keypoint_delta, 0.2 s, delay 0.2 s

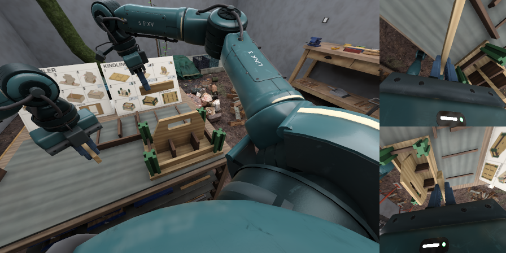R -166 217 461, 21 97 11, -43 -1 90, 11. L -285 306 216, -3 100 3, 59 -1 81, 11. Base. Head -43 43. Camera 490, 0 68 73, 100 0 0

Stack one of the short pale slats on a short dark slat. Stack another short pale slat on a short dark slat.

R599500515491501477524501461 L587501541500501489503500516 B500500500
